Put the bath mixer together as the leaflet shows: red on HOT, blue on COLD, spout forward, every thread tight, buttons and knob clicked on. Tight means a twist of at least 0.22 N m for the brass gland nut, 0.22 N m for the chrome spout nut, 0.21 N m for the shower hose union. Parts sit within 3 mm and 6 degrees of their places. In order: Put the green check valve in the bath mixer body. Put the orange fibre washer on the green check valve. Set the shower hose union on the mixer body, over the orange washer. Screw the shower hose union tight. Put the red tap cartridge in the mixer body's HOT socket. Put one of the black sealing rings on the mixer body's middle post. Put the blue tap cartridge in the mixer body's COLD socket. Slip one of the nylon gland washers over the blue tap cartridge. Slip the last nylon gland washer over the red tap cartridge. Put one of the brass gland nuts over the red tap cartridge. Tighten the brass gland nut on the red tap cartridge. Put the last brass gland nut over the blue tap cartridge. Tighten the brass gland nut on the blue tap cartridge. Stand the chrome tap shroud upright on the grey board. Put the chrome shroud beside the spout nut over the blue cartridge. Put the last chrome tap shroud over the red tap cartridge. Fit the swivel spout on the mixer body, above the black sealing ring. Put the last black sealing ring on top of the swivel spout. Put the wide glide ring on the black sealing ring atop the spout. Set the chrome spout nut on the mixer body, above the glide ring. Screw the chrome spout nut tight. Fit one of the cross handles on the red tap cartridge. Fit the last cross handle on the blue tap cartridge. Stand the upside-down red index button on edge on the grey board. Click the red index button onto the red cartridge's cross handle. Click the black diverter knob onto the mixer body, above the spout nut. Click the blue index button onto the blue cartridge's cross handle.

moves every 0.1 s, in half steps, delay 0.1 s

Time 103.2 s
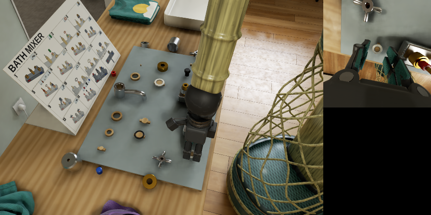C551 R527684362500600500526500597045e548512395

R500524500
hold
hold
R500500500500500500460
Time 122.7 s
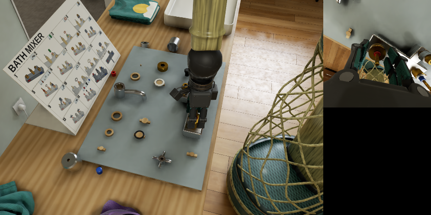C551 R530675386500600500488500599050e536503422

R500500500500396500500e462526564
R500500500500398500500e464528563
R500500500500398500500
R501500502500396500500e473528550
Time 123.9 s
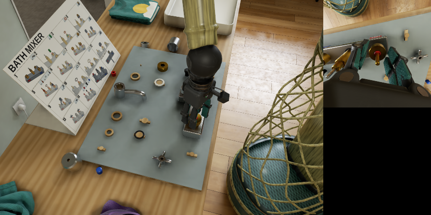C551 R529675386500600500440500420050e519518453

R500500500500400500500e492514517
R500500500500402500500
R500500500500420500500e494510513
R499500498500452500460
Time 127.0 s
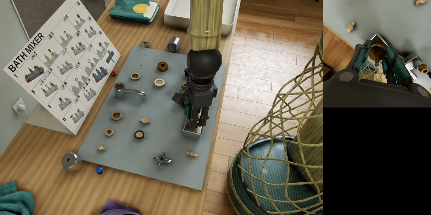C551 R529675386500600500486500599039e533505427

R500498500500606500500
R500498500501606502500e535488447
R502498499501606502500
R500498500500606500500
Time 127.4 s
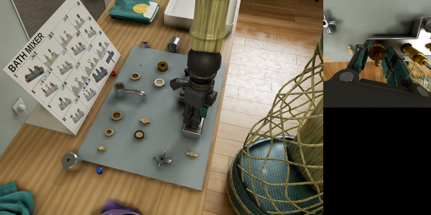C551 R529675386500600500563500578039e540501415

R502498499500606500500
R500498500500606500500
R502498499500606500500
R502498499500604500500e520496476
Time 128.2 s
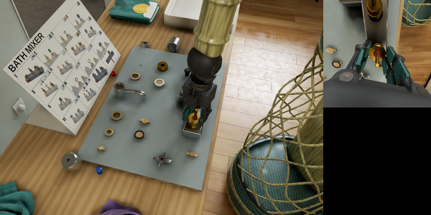C551 R529675386500600500579500439039e550500402

hold
R502496499500498500511
hold
hold
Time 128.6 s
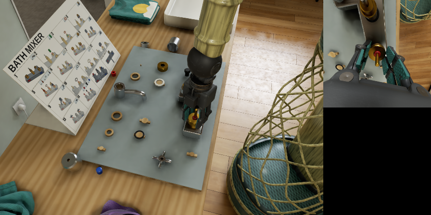C551 R529675386500600500576500435042e550500402

hold
R498500501500494500500
R498500501500460500500
R500500500500422500500
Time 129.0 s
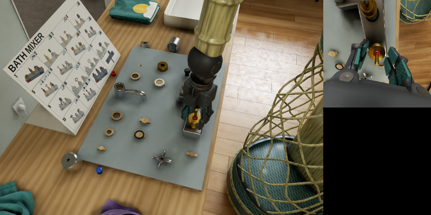C551 R529675386500600500578500437050e550500402

R502500499500404500500
R502500499500398500500
R500500500501398502500
R501500502501398502500e481500526
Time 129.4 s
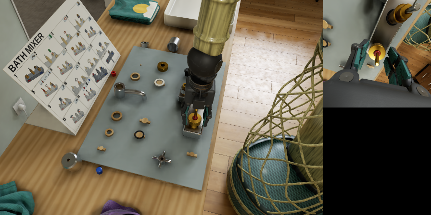C551 R530675386500600500600500500050e547500406

R501500502502396499500
R500500500502396499500
R500502500500398500500
R500500500500398500500
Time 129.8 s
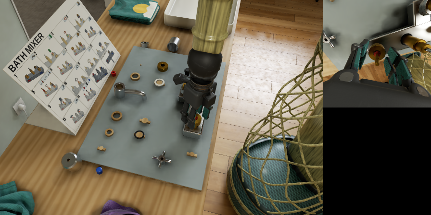C551 R530675386500600500570500571050e543501412

R502498499500396500500e467510552
R500500500500398500500
R498502501500396500500
R498500501500396500500e458522569
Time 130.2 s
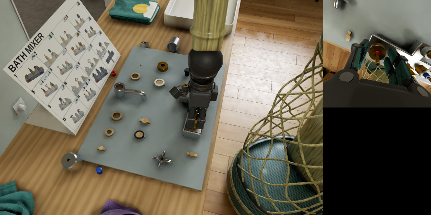C551 R530675386500600500499500600050e536503422

R502498499500396500500
R502500499500398500500e462528564
R500500500500398500500
R500500500502398499500e472528553
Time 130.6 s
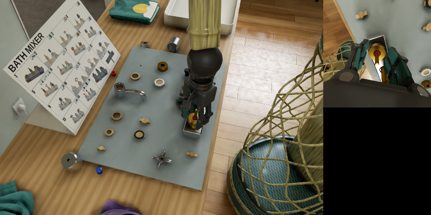C551 R530675386500600500427500569050e527508436

R500500500500396500500
R502500499500396500500e481524538
R503500501500396500500
R500500500500396500500e486520530
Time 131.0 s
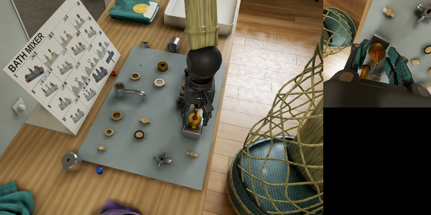C551 R529675386500600500400500497050e522514446

R500500500500396500500
R500500500500396500500e488518526
R502500499500396500500
R500500500500400500500e491516520
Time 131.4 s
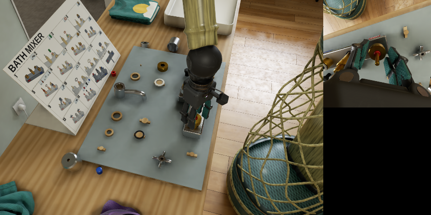C551 R529675386500600500432500426050e519518452

R500500500500400500500
R500500500500402500500e494512516
R500500500500420500500
R502500499500452500460
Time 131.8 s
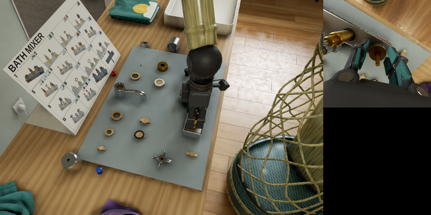C551 R529675386500600500502500400050e518521456

R502498499500476500460
R502498499500490500460
R500500500500496500460
R500500500500500500500
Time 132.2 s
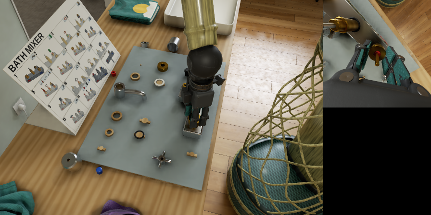C551 R529675386500600500526500404039e517521457

hold
hold
R500500500500544500500e500500500
R500500500500586500500
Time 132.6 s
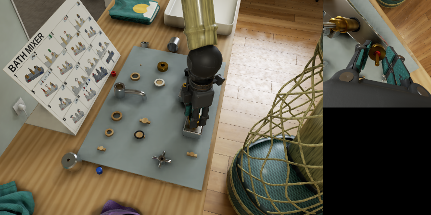C551 R529675386500600500527500404039e517521456

R500500500500600500500e505490490
R500500500500602500500
R501500502500602500500e506486484
R501500502500600500500e506486484
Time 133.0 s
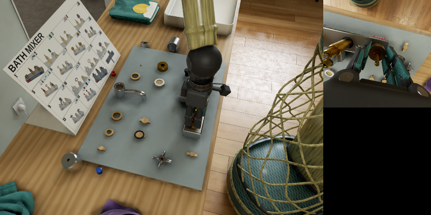C551 R529675386500600500457500410039e519519454

R501500502500600500500e509486480
R501498502501602502500e511484476
R501498502501602502500
R501498502500600500500
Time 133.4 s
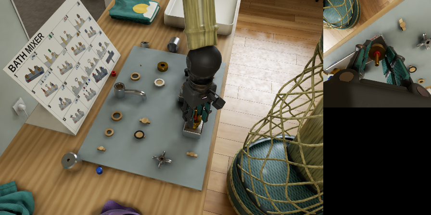C551 R529675386500600500406500465039e520516450

R501498502500604500500e518478465
R500498500501604502500e519478462
R500498500502604499500
R500498500500606500500
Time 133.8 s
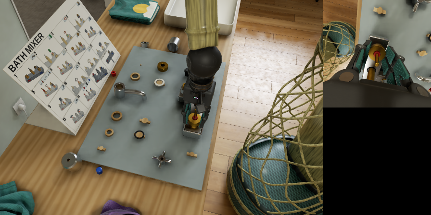C551 R529675386500600499409500541039e524512443

R500498500501606502500e534470438
R502498499503606501500
R500498500502606499500
R500498500501606502500
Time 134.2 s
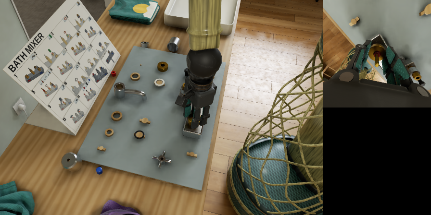C551 R529675386500600499467501594039e530506431

R502498499501606502500e543478430
R502498499501606502500
R500498500500606500500
R502498499500606500500
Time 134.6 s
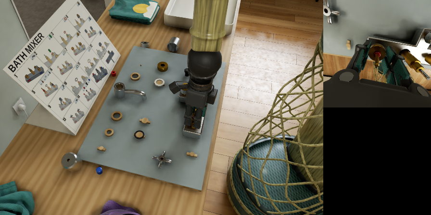C551 R529675386500600499546501589039e539502417

R502498499500606500500
R502498499502604499500e521494473
R502496499500604500500
R502496499500606500500
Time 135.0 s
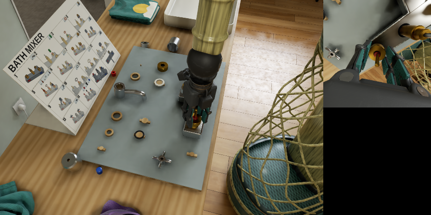C551 R529675386500600500596500528039e545501408

R502496499500606500500
R502496499500606500500e514498481
R502496499500580500500
R500496500500538500500
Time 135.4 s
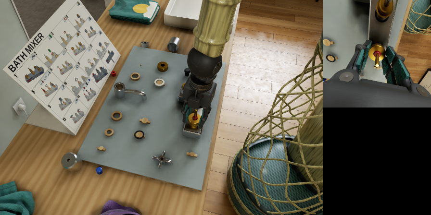C551 R529676386500600500586500449039e549500403

hold
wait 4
R500494500
hold
hold
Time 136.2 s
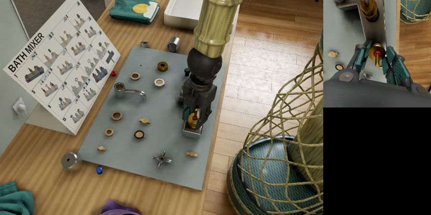C551 R529676386500600500577500436039e550500402

R500492500500500500511
hold
hold
hold
R500502500500478500500e502502499
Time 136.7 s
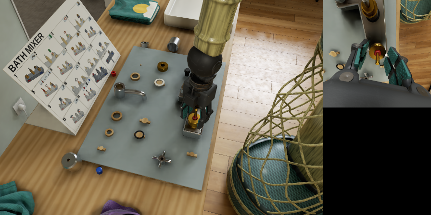C551 R529674386500600500577500436050e550500402

R500502500500438500500
R502500499500410500500
R502498499500398500500
R500500500500394500500
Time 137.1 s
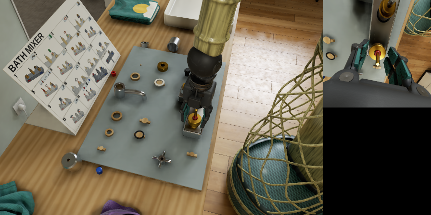C551 R529675386500600500596500471050e549500404

R500500500502392499500
R500500500502392499500e475504532
R500500500500394500500
R501500502500394500500e472506539
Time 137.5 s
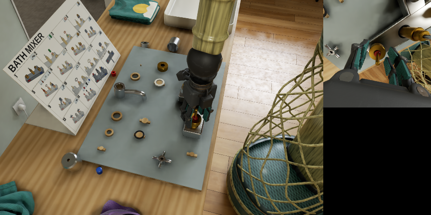C551 R529675386500600500586500550050e545500410

R501500502500394500500
R500500500500394500500
R500500500500394500500e463514557
R502500499500394500500
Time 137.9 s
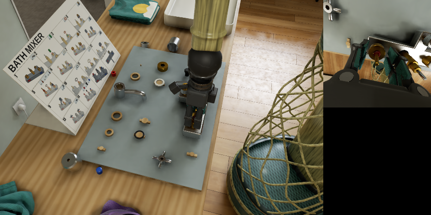C551 R529675386500600500521500598050e538502418

R500500500500394500500e458524569
R500500500500394500500
R500500500500394500500e462530567
R500500500500394500500
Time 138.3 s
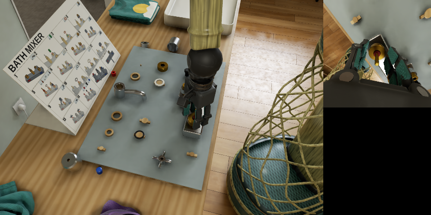C551 R529675386500600500443500582050e529506433

R500502500500394500500e470530554
R502500499500394500500
R502500499500396500500e481524541
R500500500500396500500
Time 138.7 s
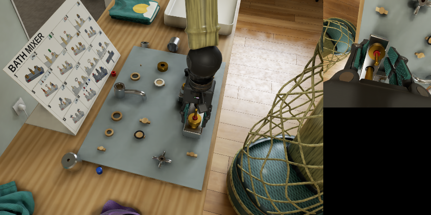C551 R529675386500600500401500516050e523512445

R500500500500398500500e486520530
R502500499500398500500
R502500499500396500500e489518524
R500500500500398500500e489518524
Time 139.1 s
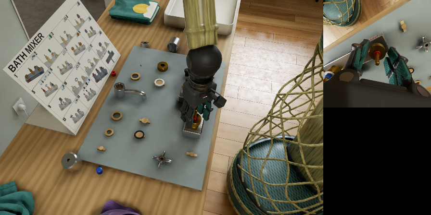C551 R529675386500600500419500441050e520517451

R500500500500398500500e491516520
R500500500500396500500e494514516
R500500500500398500500e494512516
R500498500500400500500e495510515
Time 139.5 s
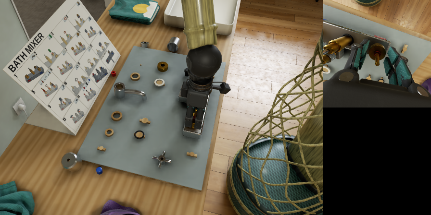C551 R529675386500600500485500401050e518520456

R502498499500426500500
R502500499500458500460
R500500500500480500460
R500500500500492500460
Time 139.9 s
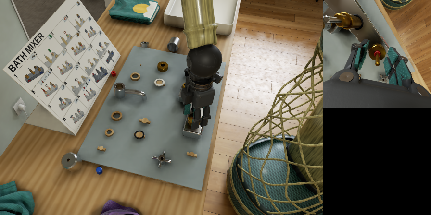C551 R529675386500600500539500408046e517522458

R501500502500498500490
R501500502500500500490
R501500502500500500490
hold
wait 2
